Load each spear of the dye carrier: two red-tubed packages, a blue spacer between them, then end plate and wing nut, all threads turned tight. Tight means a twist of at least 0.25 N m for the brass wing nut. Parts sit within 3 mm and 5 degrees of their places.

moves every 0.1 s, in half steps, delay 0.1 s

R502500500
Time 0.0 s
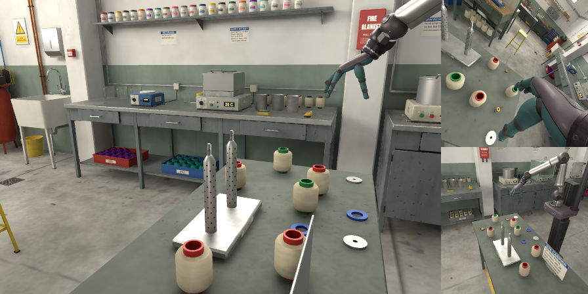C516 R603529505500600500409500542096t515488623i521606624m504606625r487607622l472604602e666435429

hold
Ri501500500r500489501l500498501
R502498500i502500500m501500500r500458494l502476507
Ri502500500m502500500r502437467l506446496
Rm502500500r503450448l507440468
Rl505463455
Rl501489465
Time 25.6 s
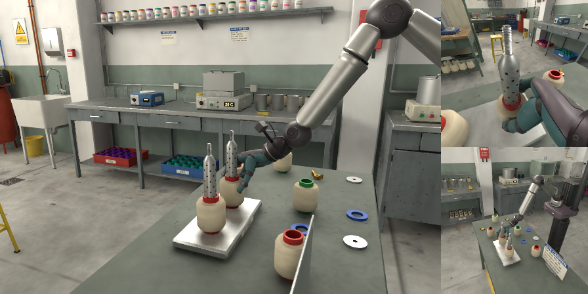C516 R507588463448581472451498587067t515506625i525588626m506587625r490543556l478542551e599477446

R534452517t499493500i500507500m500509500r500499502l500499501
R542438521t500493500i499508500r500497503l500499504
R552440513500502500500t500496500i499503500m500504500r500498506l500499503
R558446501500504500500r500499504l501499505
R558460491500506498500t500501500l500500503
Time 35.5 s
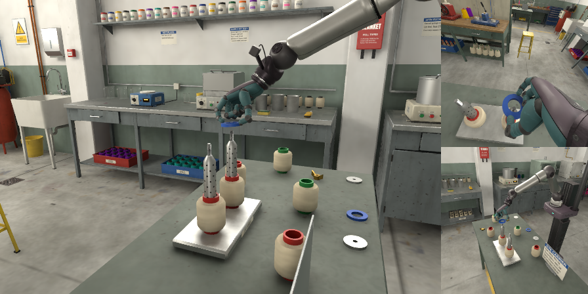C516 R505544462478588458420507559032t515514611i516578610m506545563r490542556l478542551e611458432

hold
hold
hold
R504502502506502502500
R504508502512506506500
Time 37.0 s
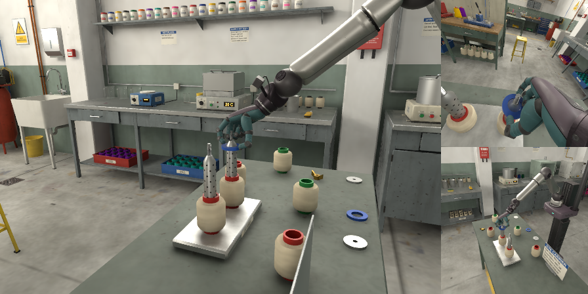C516 R506561462471591469423497563032t516514612i516578610m506545563r490543556l478542550e609462438

R504586502
R502570500
R502546500
R502532500
R502518500
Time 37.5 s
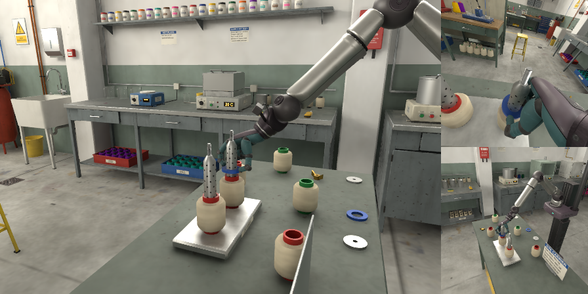C516 R506578463471591469423497563032t516514612i516578610m506545563r490543556l478542550e606471453

hold
hold
hold
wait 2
R504502500
hold
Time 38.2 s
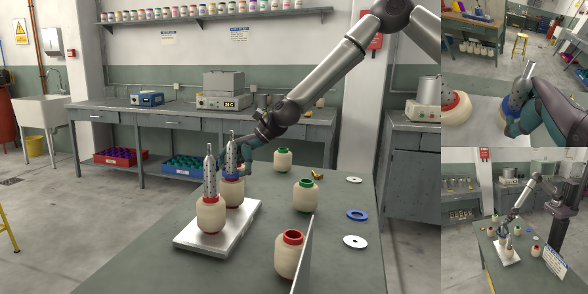C516 R506581463471591469423497563032t516514612i516578610m506545563r490543556l478542550e606473456

hold
hold
Rt501508499i501493498
R504496502t500503500i500498500
R508484506t500499502i500501502
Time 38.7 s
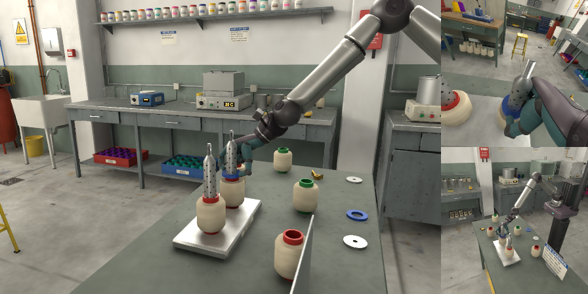C516 R506581463471591469423497563032t516514612i516578610m506545563r490543556l478542550e606473456

R514466512t500497505i500502505
R520444520t500497506i500504507
R530430525t500497504i500504506m500499503r500499502l500499502
R549428527500496500500t499498501i499503503m500499507r500497504l500499503
R573436529498492500500i500502501m500498507r500497505l501498506
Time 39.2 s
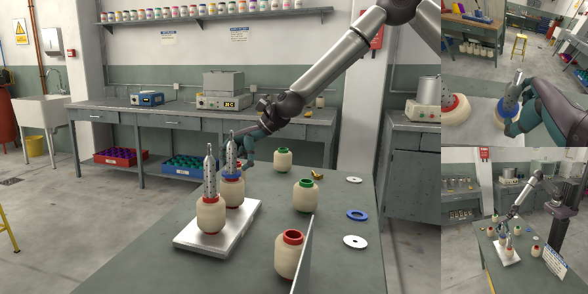C516 R508575465471591469423497563038t516511617i515582616m506545563r490543556l478542551e609467453

R601454526498484500500t499499499m500500506r500499506l500499504
R620470522496476500500i500501500m500500504r500500504l500500502
R632488512496470500500t500499500m500501503r500501503l500500502
R636502503496468500500r500500502
R636514495496466500500m500500501r500500502
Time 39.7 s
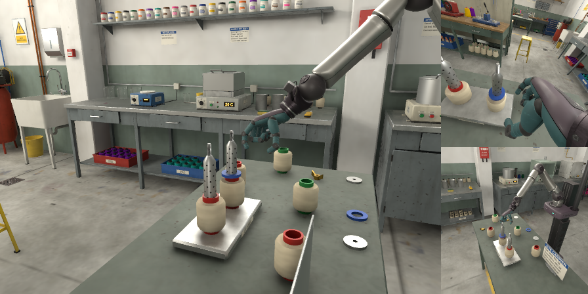C516 R529564470475590465416498554040t515509617i515585618m506543573r490540564l478540556e630459467

R634524493496466500500m500500501l500500502e614520580
R630532492496466500500
R628540492496466500500l501500501
R626548492496466498500
R624554492496466498500l501499500
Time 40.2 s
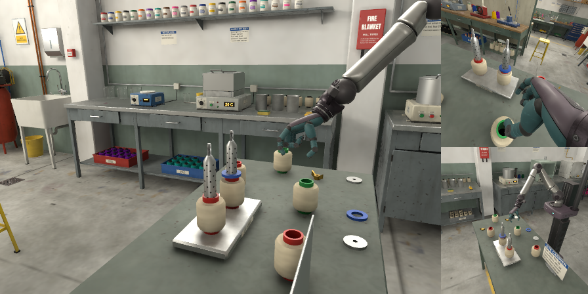C516 R557569469484590458405498532041t515509617i515585618m506544574r490540566l478540559e655463485

R622560492496468498500
R618566492496468498500
R614572490498468498500
R606578486498468498500
R594584480498472498500
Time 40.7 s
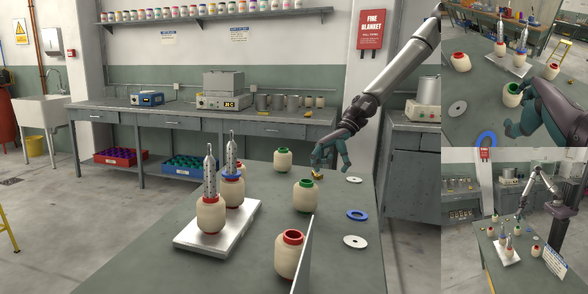C516 R583582467496589454400500509041t515509617i515585618m506544574r490540566l479539559e670472494

R578586477498478498500
R554574475500486498500
R530556475500492500500
R514532482
hold
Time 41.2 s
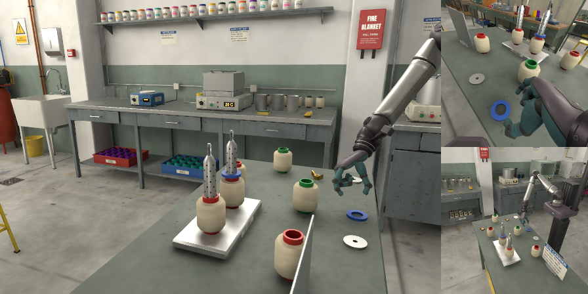C516 R598598463503588453400501494041t515509617i515585618m506544574r490540566l479539559e676485501

hold
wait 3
R500498498
R498498498
hold
hold
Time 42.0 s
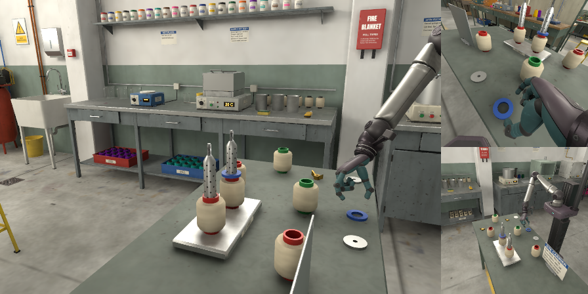C516 R599601461504588453400501493041t515509617i515585618m506544574r490540566l479539559e676487502

hold
hold
R502510488t500500499i500500499
R504522478
R505534468
R505540464500500498500
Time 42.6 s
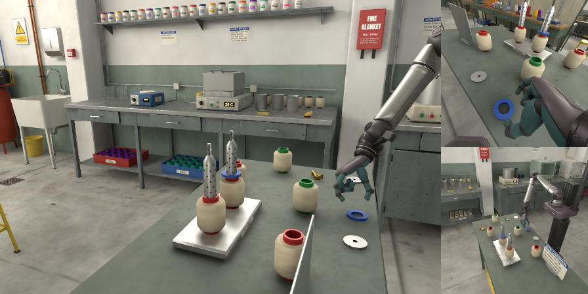C516 R598602460504588453400501493041t515509616i515585617m506544574r490540566l479539559e676489503

R503542470
R502540478
R502532488
R502524492
hold
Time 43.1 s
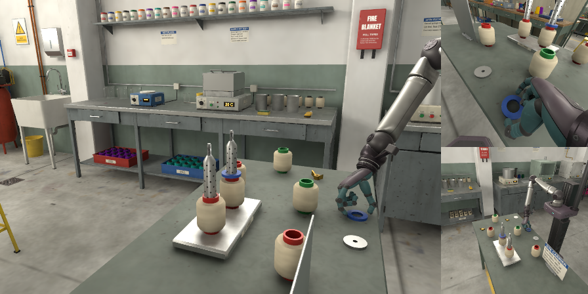C516 R599611455505588453400502493041t515509616i515585617m506544574r490540566l479539559e675499506

hold
Rt499500500
hold
hold
R502510498t499505493i500495493
R502512498t500505493
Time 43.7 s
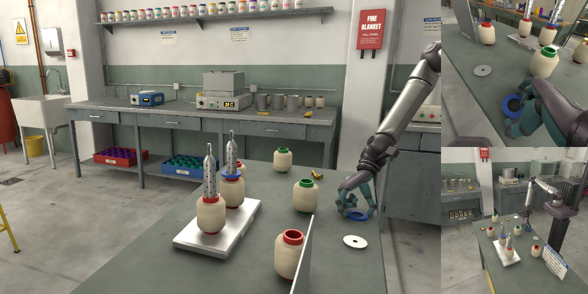C516 R599612454504588453400501494040t516509616i515585616m506544574r490540566l479539559e675500507

R500510498t500505493i500495493
R500504498t500501501i500499501
Rt500504502i501494501m500500498r500500498l500501499
Rt500509502i501490501m500500497r500500497l500500497
Rt500511500i501489499m500500497
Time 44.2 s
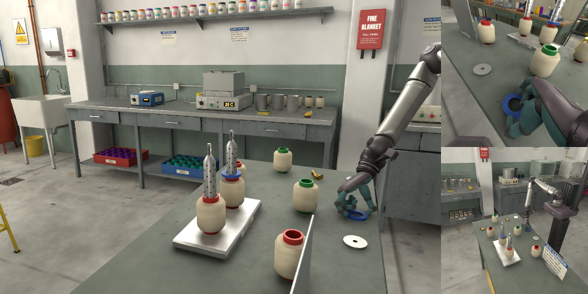C516 R599613454504588453400501493033t516513611i516580611m506544573r490540565l479539559e675501507

Rt500511498i501490497m500500497r500500497l501500497
Ri501490497m500500497r500500497
Rm500500497l501501498
Rm500500497r500500497l500500498
hold
R502500498t499511499m500500497r500501497l500500498
R502496498
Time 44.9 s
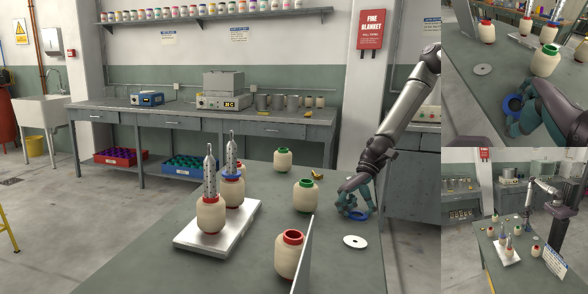C516 R599613454505588453400502493032t516514610i515579610m506544567r490540559l479539554e675501507

R502492498m500500497l500501499
R502488498m500501498r499501499l500501499
R502478498
R500462498
R490438494t501510498m500501499r500501499l500501499
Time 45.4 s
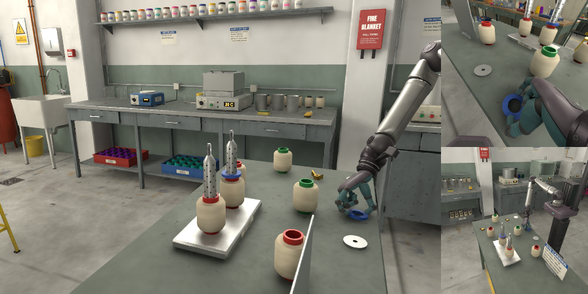C516 R599611454505588453400502493031t515515611i516578610m506545563r490542557l479541552e675499507

R472414489500504500500
R450400479500508500500
R427398471500512500500
R411402468500516500500
R401410466500520498500
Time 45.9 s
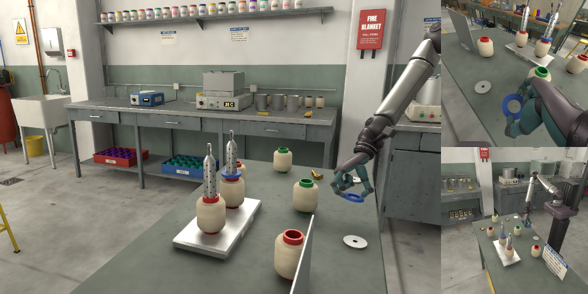C516 R592594452503588453400502497032t515515611i516578610m506546562r490542556l478542551e671483501

R397416466500522498500
R393420466500522498500
R391422468498522500500
R389424468498522498500
R387428470498524498500
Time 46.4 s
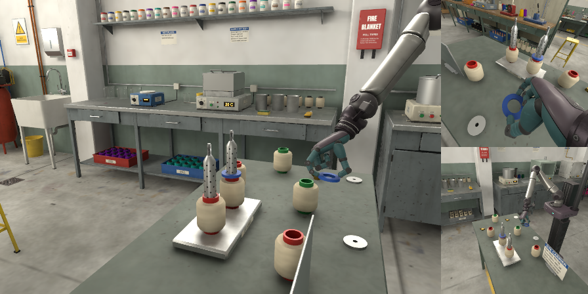C516 R569577445497588453401504512032t515515611i516578610m506546562r490542556l478542551e655467489

R385430470500522498500
R385432470500522500500e416436374
R383432472500522500500e417442360
R383432472500522500500e423454353
R381432472500522500500e427470355
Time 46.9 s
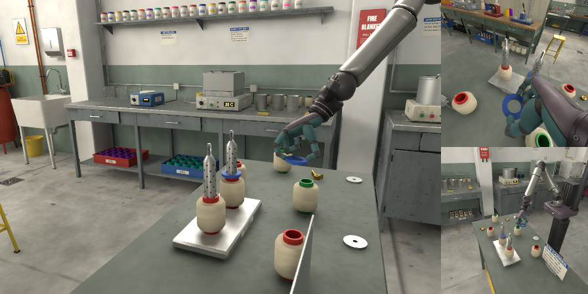C516 R544562439491588453404505528032t515515611i516578610m506546562r490542556l478542551e637453465

R381434472500522498500e431486363
R379438472500522498500e434502371
R377442472500522498500e432516381
R375448472500522500500e430530389
R377456470500520500500
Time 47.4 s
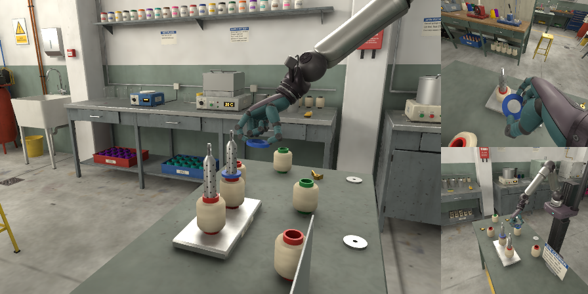C516 R518549434485588454410507543032t515515611i516578610m506546562r490542556l478542551e622450437

R381470472500516500500
R397486474500512500500
R422500481
R452506489
R478504496
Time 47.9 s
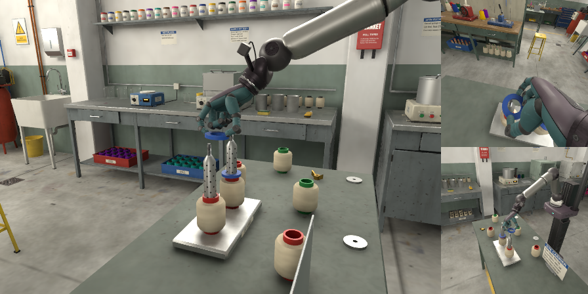C516 R495543429481588456415508552032t515515611i516578610m506546562r490542556l478542551e607461421

hold
hold
Rt502510497i501492499
hold
hold
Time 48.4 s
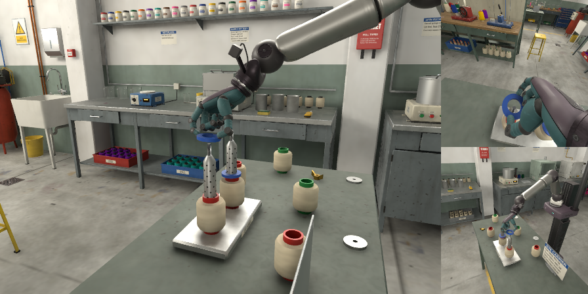C516 R490544428481588456415508553032t515515611i516578610m506546562r490542556l478542551e605463420

hold
R504498502
R506496504
hold
hold
hold
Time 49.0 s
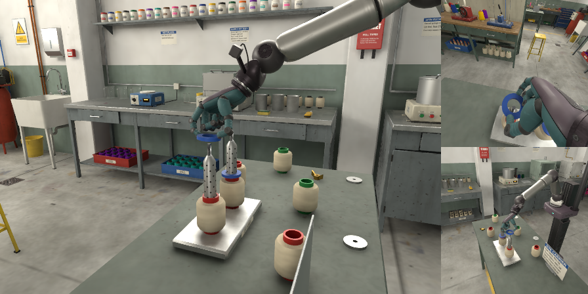C516 R491544428481588456415508553032t517515611i515578610m506546562r490542556l478542551e605463420

hold
R502506502502498496500
R500514502506498492500t499510497
R500530502506498490500
R500542500504498492500
R502552502
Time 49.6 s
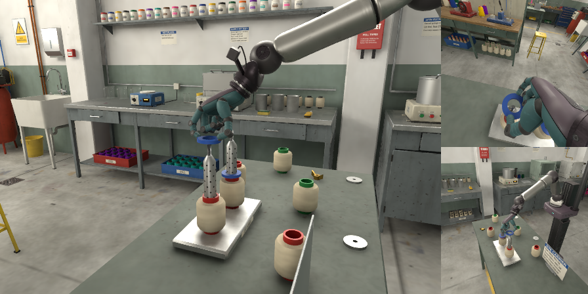C516 R491546428483589458415509552032t516515610i515578610m506546562r490542556l478542551e604465419

R504556502
R504554502
R504554500
R502558500
R504568500
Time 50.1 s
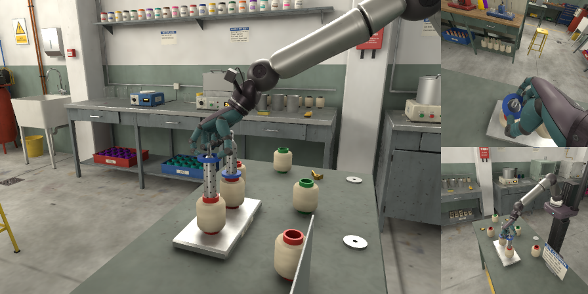C516 R490558428486590458415511552032t515515610i515578611m506546562r490542556l478542551e600470420

R504580502
R504586502
R504576500
R502560500
R502540502
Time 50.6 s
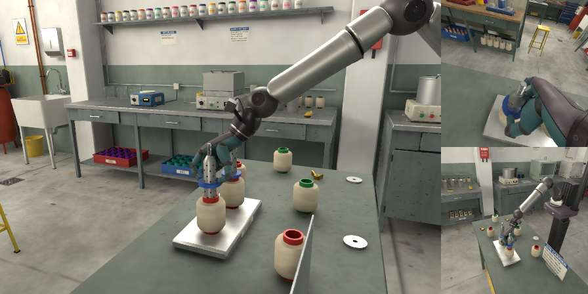C516 R491575428486590458415511552032t515515610i515578611m506546562r490542556l478542551e595477424

R502528500
R504516500
hold
hold
R502500502t500507499i501493499
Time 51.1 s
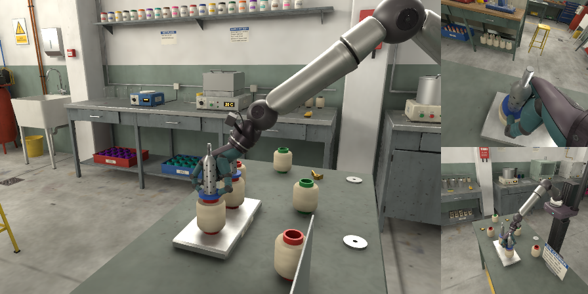C516 R491581428486590458415511552032t516515610i515578611m506546562r490542556l478542551e593480425

R502496502t500503500i500498500
R504482510t500499502i500501502
R508464518t499498505i500502505
R511438528t500496506i500503506
R515420532i500504505m500499503r500499502l500499501
R523400530498502502500t500497502m500498507r500497503l501498505
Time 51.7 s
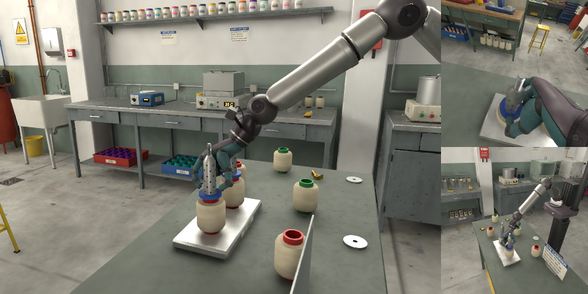C516 R491576430486590458415511552036t515512615i515581615m506546562r490542556l478542551e595477426

R534388523498502504500t500498501i500502501m500498507r500499506l500499504
R556390511496506508500m500499507r500499504l501498504
R580406498494506510500t500499500i500501500m500500505l500499504
R606440480494508510500r500500502l501499504
R621472468494510510500i500501500m500500502r500500502
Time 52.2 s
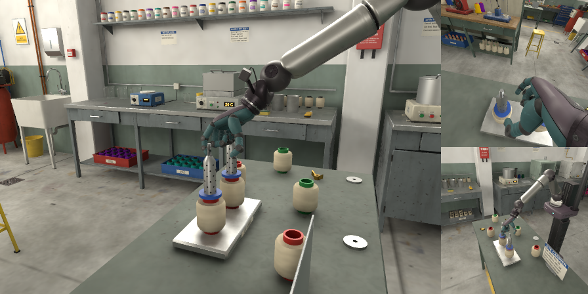C516 R499555434481588457416508554040t515509617i515584618m506543572r490540562l479539557e607461427

R627508452494510510500m500500501r500500502
R625532444492510510500r500500502
R617550436494510510500r500500502
R611560432494510512500
R601566422494510512500e493528578
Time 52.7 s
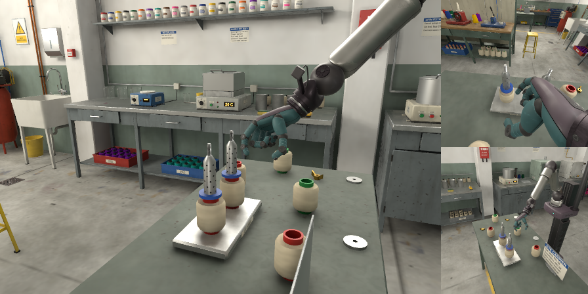C516 R524556424471584455420504560041t515509617i515585618m506543574r490540565l479539559e624449437

R590570416492510512500
R574574415492510512500
R556576419494508510500
R535568433
R517554454
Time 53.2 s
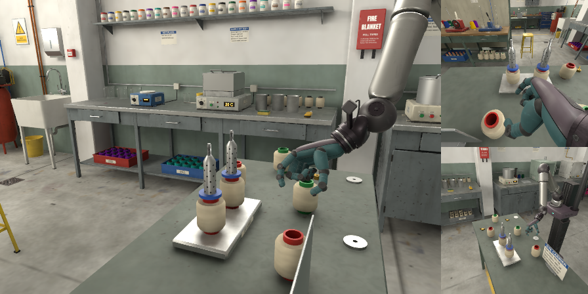C516 R541571407460580454425500566041t515509617i515585618m506543574r490540566l479539559e617458448

R506530476
hold
R502502500
hold
hold
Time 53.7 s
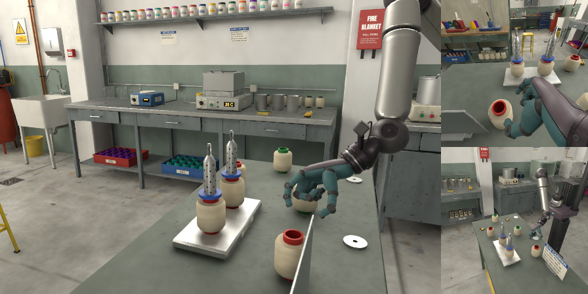C516 R543578401459579454425500566041t515509617i515585618m506543574r490540566l479539559e609464447

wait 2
Rt500498502i500503503m500500505
Rt501492505i503510506m499501520
Rt500485506i505514506m499522541
Rt494484504i506515503m500555544
Rt499489501i506507501m501553528
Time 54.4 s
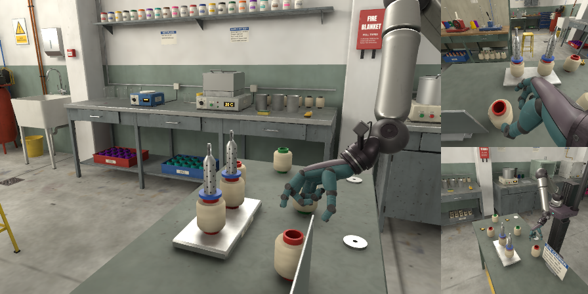C516 R543578401459579454425500566065t515497623i519599625m505554608r490540566l479539559e609465447

Rt502494500i504503500m501539508
Rt503498500i502502500m501517500
hold
hold
R496512494t500505502i500495501m500496500
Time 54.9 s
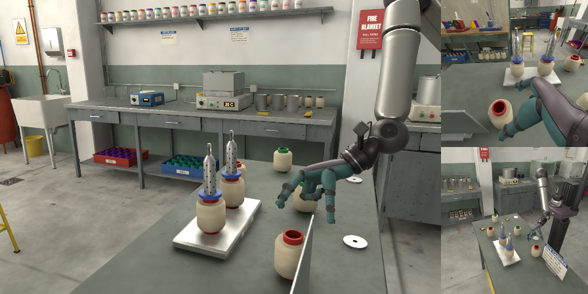C516 R543578401459579454425500566096t515488623i524604625m506605626r490540566l479539559e609464447

R490528486
R484546478t500506501i500497500m500496500
R480556474500502502500t500505500i500502499m500496500
R478560474m500496500
R480558474i501505498
